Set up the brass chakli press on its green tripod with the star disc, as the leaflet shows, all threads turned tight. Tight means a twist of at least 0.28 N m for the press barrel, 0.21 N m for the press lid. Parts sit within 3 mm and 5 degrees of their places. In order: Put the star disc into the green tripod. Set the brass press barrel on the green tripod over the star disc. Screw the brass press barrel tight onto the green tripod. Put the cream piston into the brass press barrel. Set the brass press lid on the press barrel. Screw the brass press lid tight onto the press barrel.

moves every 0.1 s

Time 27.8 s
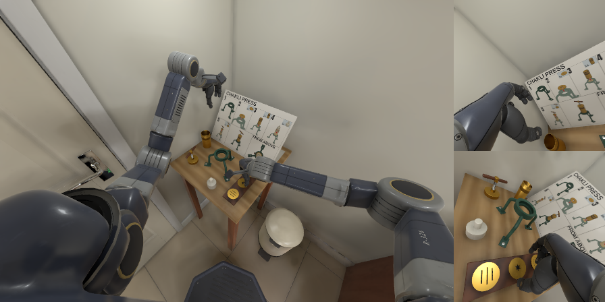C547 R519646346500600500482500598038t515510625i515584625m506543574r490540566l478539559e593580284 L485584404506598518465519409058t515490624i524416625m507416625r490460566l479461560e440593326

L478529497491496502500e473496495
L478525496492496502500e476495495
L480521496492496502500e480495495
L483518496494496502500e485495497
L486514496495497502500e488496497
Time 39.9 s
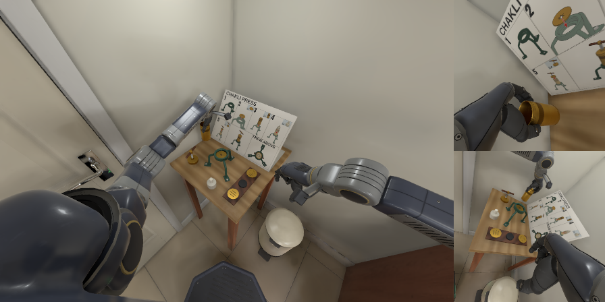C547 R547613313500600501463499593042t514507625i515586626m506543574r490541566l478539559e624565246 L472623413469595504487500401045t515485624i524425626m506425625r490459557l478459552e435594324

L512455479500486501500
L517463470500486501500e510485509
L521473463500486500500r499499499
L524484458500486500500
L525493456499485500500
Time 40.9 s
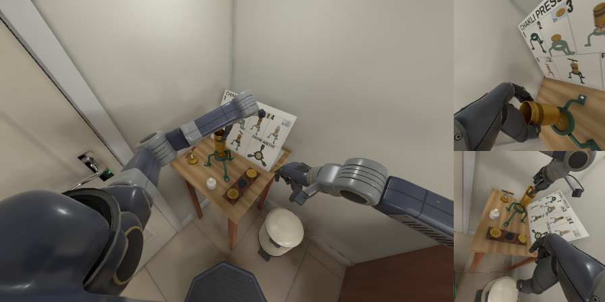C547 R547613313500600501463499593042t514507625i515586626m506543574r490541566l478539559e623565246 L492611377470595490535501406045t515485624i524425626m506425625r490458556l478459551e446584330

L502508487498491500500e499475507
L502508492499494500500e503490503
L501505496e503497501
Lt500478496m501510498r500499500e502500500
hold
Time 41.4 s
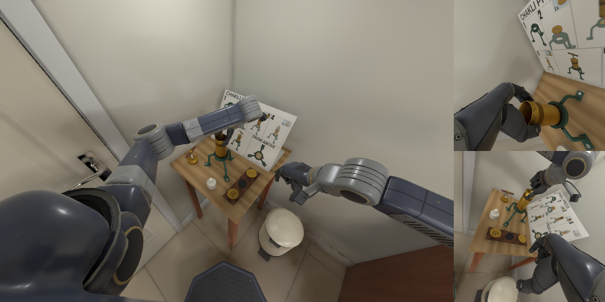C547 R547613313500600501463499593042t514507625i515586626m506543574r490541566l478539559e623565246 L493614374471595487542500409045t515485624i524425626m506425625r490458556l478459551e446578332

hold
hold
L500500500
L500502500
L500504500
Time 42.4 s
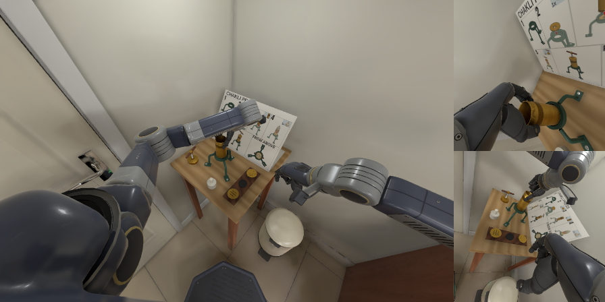C547 R547613314500600501463499593042t514507625i515586626m506543574r490541566l478539559e624565247 L494617375471595487542501409045t514485624i524425626m507425626r490457556l478459551e446580332

hold
L500499499500500500500
Lt504478496
hold
hold
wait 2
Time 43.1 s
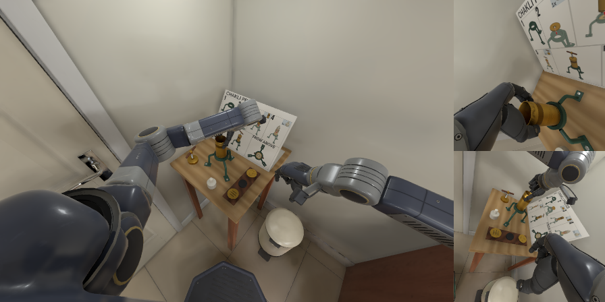C547 R547613314500600501463499593042t514507625i515586626m506543574r490541566l478539559e624565246 L493617375471595487542501409045t514485624i524425626m507425626r490457556l478459551e446580332

L501499498499512500500
L502499498499526500500t504480497i499510498m499510497
L501500497500540499500t504481497e461501492
L500500496500551499500t503482497i499509498m500509497
L500500496499557500500m500508498e443503479
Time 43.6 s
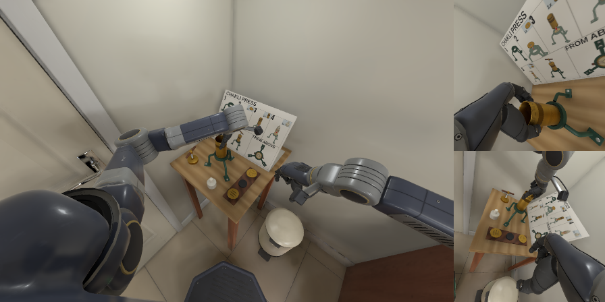C547 R547613314500600501463499593042t514507625i515586626m506543574r490541566l478539559e624565246 L494617374468595504488500401045t516485625i524425625m506425625r490457556l478459551e430580328

L500500496499557500500t502483497e447502475
L499500496500552499500i499508499m500507498e455499475
L499500497500548499500t501483497e463494478
L498500498500545499500
L498500498500542499500
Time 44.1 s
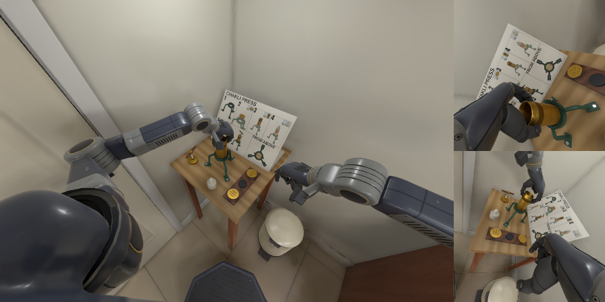C547 R547613314500600501463499593042t514507625i515586626m506543574r490541566l478539559e624565246 L494617374484595527412499453045t516485624i523425625m506425625r490457556l478459551e408579317

L498500499500541499500
L498500500500541500500
L498500500500542500500t499484498
L498500500500544500500e518503513
L497500501500549500500
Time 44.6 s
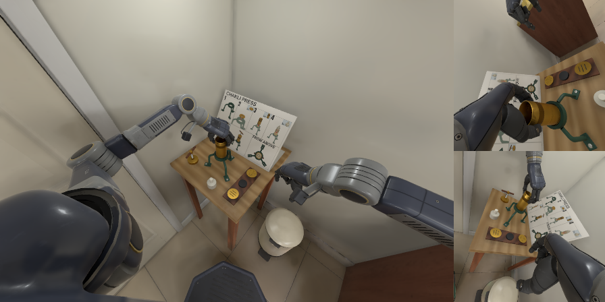C547 R547613314500600501463499593042t514507625i515586626m506543574r490541566l478539559e624565247 L494617374509595530404500528045t517485624i523424626m506425625r490457556l478459551e410582318

L497501502500554500500e539487529
L498501502500557500500t497484497e550478533
L499501502500556500500t497488499i499507499m500506499
L500501502500546501500t499497500i500503500m500502500e557476524
L501500501500531501500t500502500i499500500m500500499
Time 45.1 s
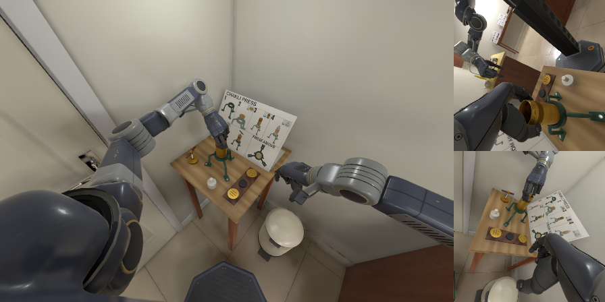C547 R547613314500600501463499593042t514507625i515586626m506543574r490541566l478539559e624565247 L493617374531595510469500595046t517484624i524423626m506424626r490457556l478459551e435572332

L501500500500506502500t500503500i500499500m500499500
L500501498499482504500t500504500i500498500m500498500
L499500497499461505500t500505500i500497500m500496500
L499499497498448504500t499503500i500497500m500495500r500501502l500501502e450515479
L500498496497442503500t499501500r500502506l501502506
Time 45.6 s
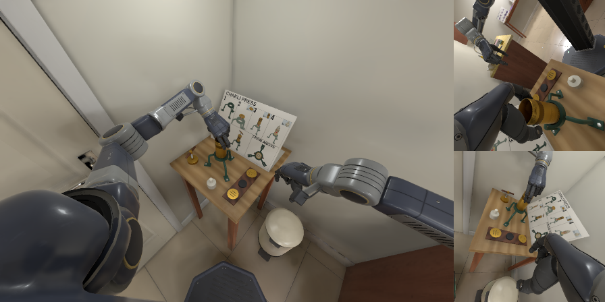C547 R547613313500600501463499593042t514507625i515586626m506543574r490541566l478539559e624565246 L493618374520596518434499575055t517489624i524418626m506419625r490457557l478459552e424575327

L502499496496442502500t498499500r500501504e459508476
L503499497496446501500l500501502e469502480
L502499499496451500500r500500502l500500502e476492485
L502499499496454499500
L501499499497457499500i500501500
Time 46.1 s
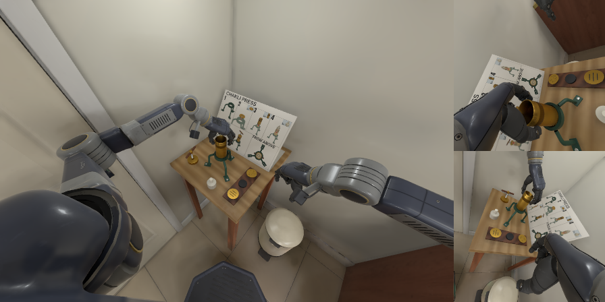C547 R547613314500600501463499593042t514507625i515586626m506543574r490541566l478539559e624565246 L493618374497598519401500487056t515489624i524417626m506418625r490459563l478461558e407574317

L501499499497458499500r500500502l500500502e498492500
L501499499497458498500r500500502
L501499500498458498500r500500502
L500499500498458498500l501500500
L500500500498454497500r500501501e521494516
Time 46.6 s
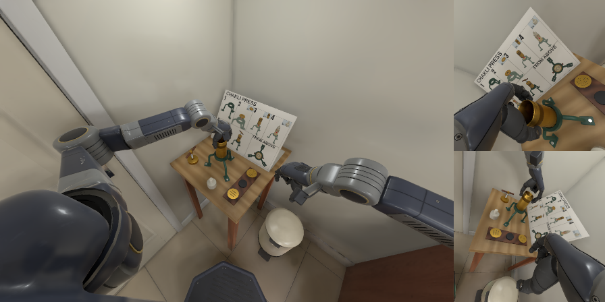C547 R547613314500600501463499593042t514507625i515586626m506543574r490541566l478539559e624565246 L493618374489599508439500421055t515489624i524418626m506418625r490459565l478461560e409570320

L500500500498449496500
L500499500499446496500
L500499500500443496500t500498500i500501500m500502500e544501522
L499499499501441496500t500495500i500504500m500505500
L499500498502441496500i500505500m500505500e548504516
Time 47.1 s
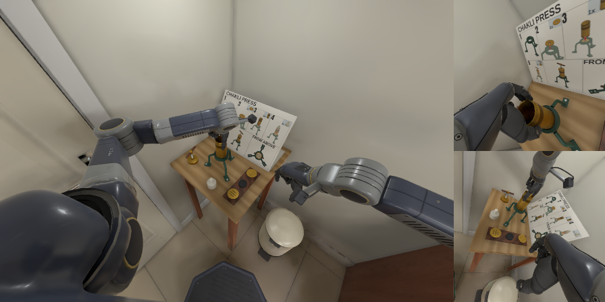C547 R547613314500600501463499593042t514507625i515586626m506543574r490541566l478539559e623565246 L493617374496600499535500406052t515487624i524419626m506420625r490460566l479461559e428571330

L499501497501450497500t500501500i500505500m500505500e542491513
L499500498501463499500t500501500i500506500m500501500e529478509
L499499498501486500500t500497499i500502499m500502499e511476504
L500499497500512500500t501490499i499504499m500504499r500500498l500500499
L499499497499535500500t501485498i499507498m500507498r500500497l500500497e469489493
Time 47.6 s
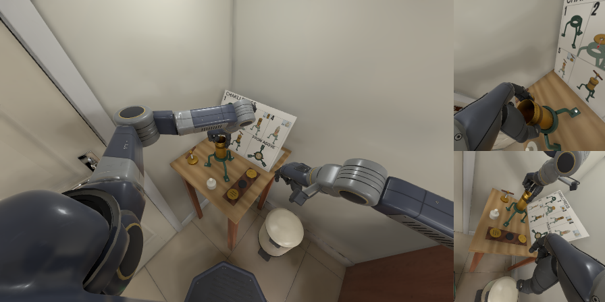C547 R547614313500600500463499593042t514507625i515586626m506543574r490541566l478539559e623565246 L493618374500600500572500431047t516484624i524423625m506422625r490460565l479461559e438564333

L499499498499550500500m500508498
L499499498500558500500t499487498i499509499m500509498r500500497l501499497
L499499498500560499500i499509499r500500497
L499499498500555499500l501499498e456507475
L499499499500548499500t498487498r500500497l500500498
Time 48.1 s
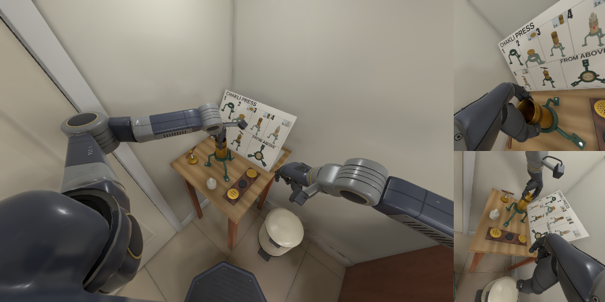C547 R547613313500600501463499593042t514507625i515586626m506543574r490541566l478539559e624565246 L493618374499600499480499402045t516483624i524424625m506423625r490460561l479460555e413563323

L499499499500544499500e478504484
L499499499501542499500r500499497l500500498
L499499499501540499500
L499499500500539500500
L499499500500540500500r500499499l500499499
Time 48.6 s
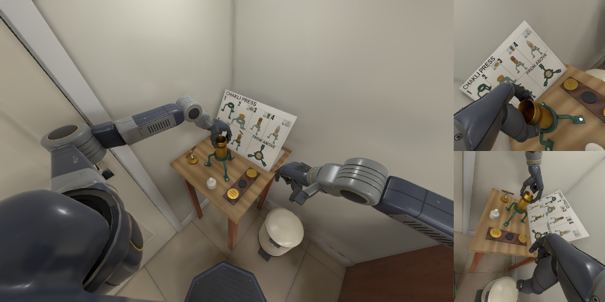C547 R547613314500600501463499593042t514507625i515586626m506543574r490541566l478539559e624565246 L493618374499600500417499444045t515484624i524424625m506423625r490459557l479460552e406568318

L499499500500541499500e514514509
L499499500500543499500
L499499500500549500500t498486498m500507499r499499499l500499499e533504521
L500499500500554500500
L500499501500558500500
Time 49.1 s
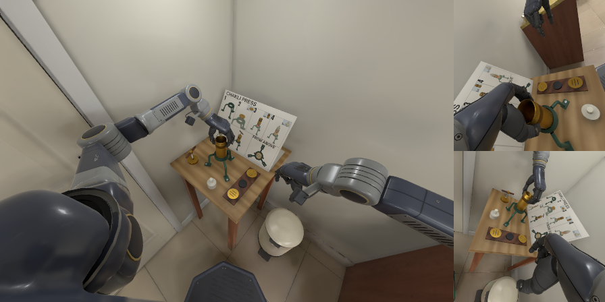C547 R547613314500600501463499593042t514507625i515586626m506543574r490541566l478539559e624565247 L493618374499600500404499527045t516484624i524424625m506423625r490458556l478458551e420572326

L500499500500558500500t498489498i499506499m500506498e565486527
L501499500499549500500t499496500i500502500m500502500
L501499500499536500500t500501500i500499500m500499500
L501498499500520500500t499502500i500498500m500498500
Lt499503500i500497500m500497500
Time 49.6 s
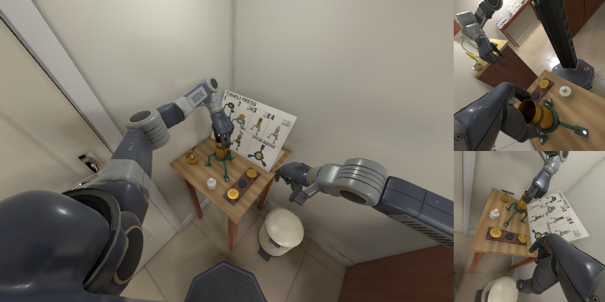C547 R547614314500600500463499593042t514507625i515586626m506543574r490541566l478539559e623565246 L493618374500600500449500586049t516486624i525422626m506422626r490458556l478458551e445567334

Lt499504500i500496500m500495500
Lm500497500
L500500498500501500500t500502500i499498500r500501504l500501501
Ll501503504
L500500498500494500500t500499500r500501507l501502506
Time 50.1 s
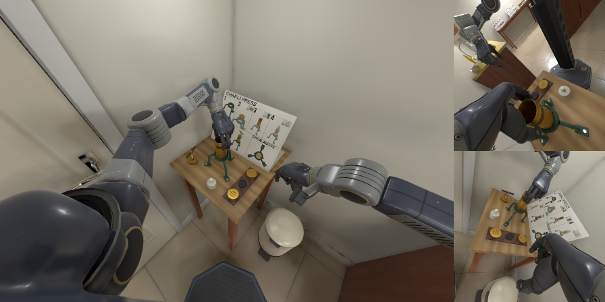C547 R547613313500600501463499593042t514507625i515586626m506543574r490541566l478539559e623565246 L493618374500600500451500587056t516489624i524418626m506418626r490459559l478459552e446567334

L499499498500482500500l501501503
L498499499500468500500r500501505l500500502e462507492
L498500499500454500500r500500502l500500502
L499500498500445500500r500500502e441511477
L499498499501442499500
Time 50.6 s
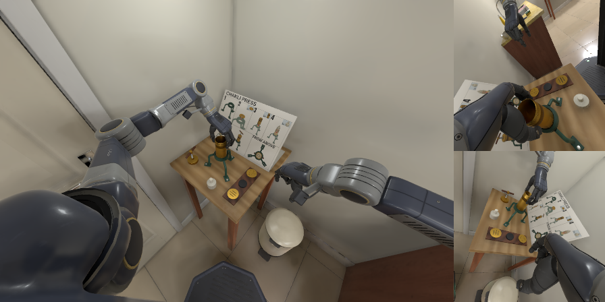C547 R547613313500600501463499593042t514507625i515586626m506543574r490541566l478539559e624565246 L493618374499600500407499538055t516489624i524418626m506418626r490459565l478460558e423571327

L500498499501445499500l500500502e454496475
L501499498500451499500
L501499498500457499500l501500501e476480485
L501499499501460499500
L500499499501462500500
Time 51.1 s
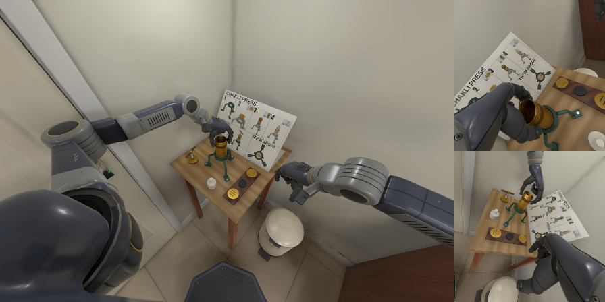C547 R547613314500600501463499593042t514507625i515586626m506543574r490541566l478539559e624565246 L493618374499600500413499451055t516489624i524418626m506418626r490459566l479460559e406563318

L500500498500463499500e501482501
Re500500500 L500500499500463499500e505504504
L501499499500460500500e513529509
L501499500500456500500e522542513
L500499500500450500500
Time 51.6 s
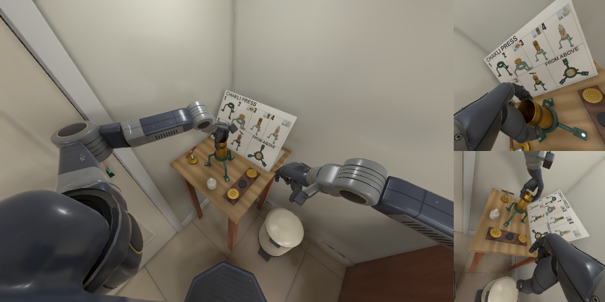C547 R547613314500600501463499593042t514507625i515586626m506543574r490541566l478539559e624565246 L494618374500600500468500405055t516489624i524418626m506418626r490459566l479460559e411569321

L499500499500444500500
L500499499500441501500t499495500i500505500m500505500
L500499499499440501500e558504523
L500500498499447501500t500495500i500505500m500505500e553495518
L500500497499459502500t500501500i500505500m500505500e539485512
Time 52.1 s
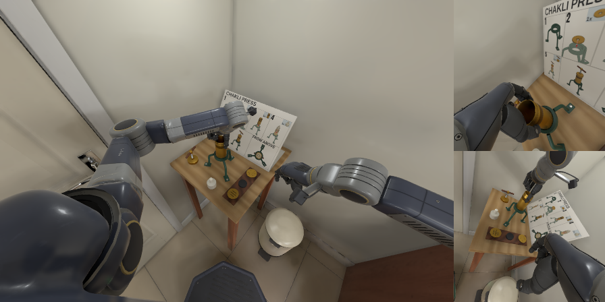C547 R547613314500600501463499593042t514507625i515586626m506543574r490541566l478539559e623565246 L493618374501600500565499424048t514485624i524422626m506421626r490459566l479460559e435572332

Lt501498500i500502500m500502500e520475507
L499499498500506500500t501493499i499504499m500505498r500500499l500500499e495473501
L499499498500530500500t501487498i499506499m500507498r500500497l500500497
L499500498499548500500t500486498i499507499m500507498
L499500498499557500500t499485498i500508499m500508498r500500497
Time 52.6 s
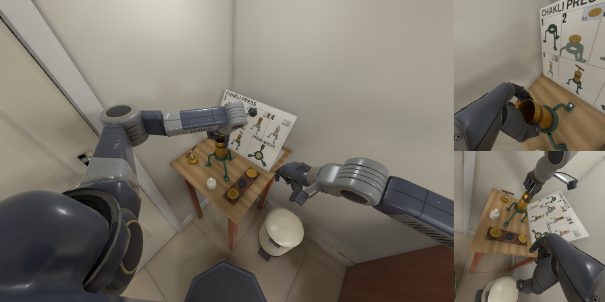C547 R547613313500600501463499593042t514507625i515586626m506543574r490541566l478539559e623565246 L493618374500600500547500412045t516484624i524423625m506423625r490460563l479460557e429562331

L499499498500560500500t499486498r500500497l501499498
L500499498500556500500i499509499l501499498e453502475
L500499499500549499500r500500497l501499498
L500499499500545499500l500500498
L499499499500542499500i499508499r500499497l500500498e482508486
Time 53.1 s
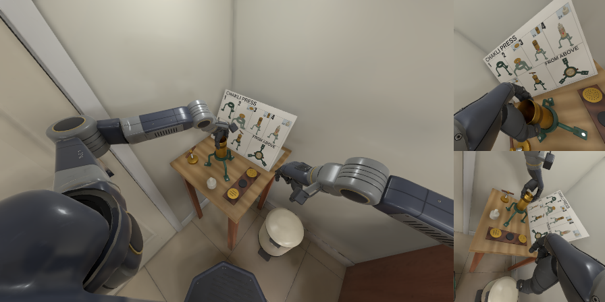C547 R547613314500600501463499593042t514507625i515586626m506543574r490541566l478539559e624565246 L494618374499600499452499412045t515484624i524424625m506423625r490460560l479459554e408564320

L499499499500540499500
L499499500500539499500t499486498r500499498l500499498
L499499500500540499500
L500500500500541499500e513515508
L500500500500543500500r500499499
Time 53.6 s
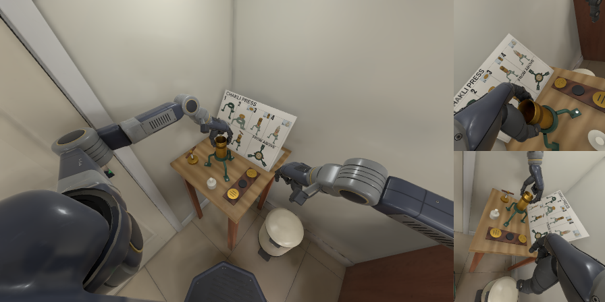C547 R547613314500600501463499593042t514507625i515586626m506543574r490541566l478539559e624565247 L493618374500600500405500468045t515484624i524424626m506423625r490459557l478458551e409572319

L500499500500547500500e530506519
L500500500500553500500
L500500500500557500500e554493528
L500500500500559500500t498487498i499507499m500507499r500499499
L500499500499551500500t499494499i500503499m500503499
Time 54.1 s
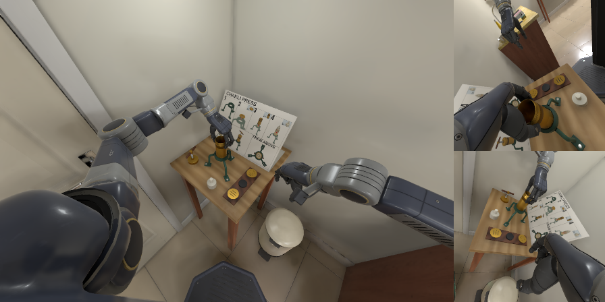C547 R547613314500600501463499593042t514507625i515586626m506543574r490541566l478539559e624565247 L493618374500600501421499562045t516484624i524424626m506423625r490458556l478458551e432571331

L501499499499538500500t500501500i500499500m500499500r500501500
L501499499500515500500t500502500i500499500m500498500r500501500e523491506
L500499498500490501500t499503500i500498500m500497500
L499499498500469501500t499503500i500496500m500496500
L498499498500454500500t499504500
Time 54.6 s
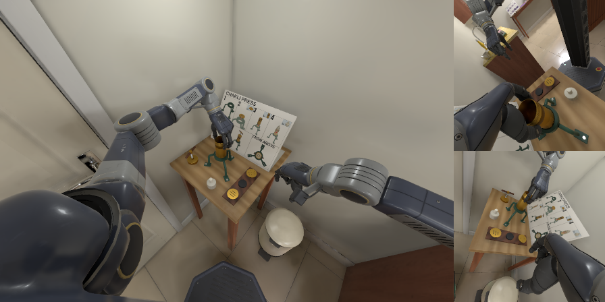C547 R547613313500600501463499593042t514507625i515586626m506543574r490541566l478539559e623565246 L493618374500600500428499569052t516487624i524421625m507420625r490458556l478458551e435569332

L498500498500447500500t500502500e445513478
L499499499500445499500i499498500r500501502l500501503
L500499499500447499500r500501506e457500476
L501499499500450499500t500499500r500501505l501503504
L501499498500454500500l501501504
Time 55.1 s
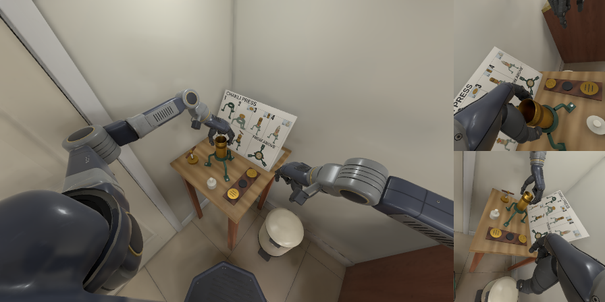C547 R547613314500600501463499593042t514507625i515586626m506543574r490541566l478539559e624565246 L493618374499600500402499479056t516489624i523417625m507418625r490459561l478460554e410571320

L501499498501459500500r500500502l500500503e485479491
L500499499501462499500r500500502l500500503
L500500499500462499500e501492501
L500500498500460500500r500500502e508503506
L501499499500459500500r500500502l500500501
